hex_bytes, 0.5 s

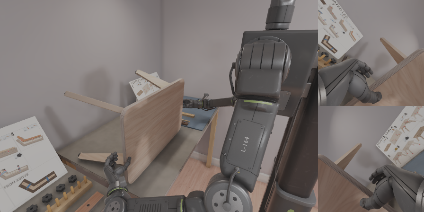R 157 427 1035, -63 -10 -77, -77 -2 64, 48, tips 12 9 105, 18 70 105, 3 69 105, -10 70 102, -23 70 92. L -144 426 512, 35 -10 93, 94 3 -35, 46, tips 12 -10 104, 18 -70 105, 3 -69 106, -10 -69 102, -23 -70 91. Base. Camera 605, 0 39 92, 100 1 0

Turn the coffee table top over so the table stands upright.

80B7FC9F59777F88367708078187FD7FF7DE7FC8017FB8027FC7ED8008008008007F27FF9F76848117CD7498038117FE80081480080180E7FA800800800800800800800800800
